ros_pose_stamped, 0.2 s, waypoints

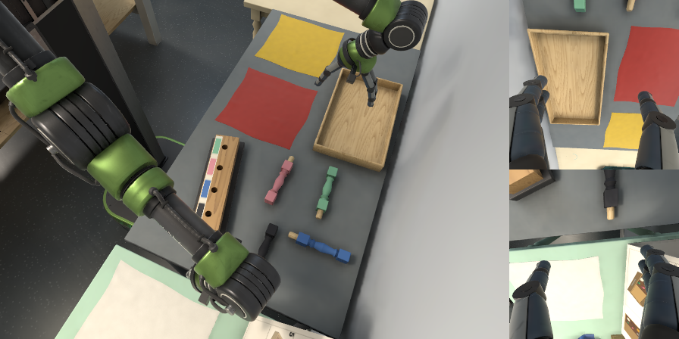R 566 -380 101, 0 0 -100, 100 0 0, 126, tips 0 -75 146, 12 74 147, -12 74 147. L 650 205 168, 0 0 -100, -100 0 0, 126, tips 0 75 145, 12 -74 147, -12 -74 147. Base. Camera 678 -452 841, -20 44 -88, 91 41 0
right_pose: {position: {x: 0.5665, y: -0.3798, z: 0.1007}, orientation: {x: -0.707, y: -0.707, z: 0.000, w: 0.001}}
right_gripper: {position: 0.1261}
right_thumb: {thumb_x: 0.0000, thumb_y: -0.0748, thumb_z: 0.1456}
right_index: {index_x: 0.0115, index_y: 0.0736, index_z: 0.1468}
right_middle: {middle_x: -0.0115, middle_y: 0.0736, middle_z: 0.1468}
left_pose: {position: {x: 0.6502, y: 0.2047, z: 0.1678}, orientation: {x: 0.707, y: -0.707, z: -0.001, w: 0.000}}
left_gripper: {position: 0.1261}
left_thumb: {thumb_x: 0.0000, thumb_y: 0.0752, thumb_z: 0.1454}
left_index: {index_x: 0.0115, index_y: -0.0741, index_z: 0.1465}
left_middle: {middle_x: -0.0115, middle_y: -0.0741, middle_z: 0.1465}
base: {forward: 0.0000, left: 0.0000, turn_left: 0.000}

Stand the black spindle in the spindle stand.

right_pose: {position: {x: 0.5668, y: -0.3799, z: 0.1003}, orientation: {x: -0.707, y: -0.707, z: 0.000, w: 0.001}}
right_thumb: {thumb_x: 0.0000, thumb_y: -0.0738, thumb_z: 0.1456}
right_index: {index_x: 0.0115, index_y: 0.0726, index_z: 0.1468}
right_middle: {middle_x: -0.0115, middle_y: 0.0726, middle_z: 0.1468}
left_pose: {position: {x: 0.6499, y: 0.2048, z: 0.1680}, orientation: {x: 0.707, y: -0.707, z: -0.001, w: 0.000}}
left_thumb: {thumb_x: 0.0000, thumb_y: 0.0742, thumb_z: 0.1454}
left_index: {index_x: 0.0115, index_y: -0.0731, index_z: 0.1465}
left_middle: {middle_x: -0.0115, middle_y: -0.0731, middle_z: 0.1465}
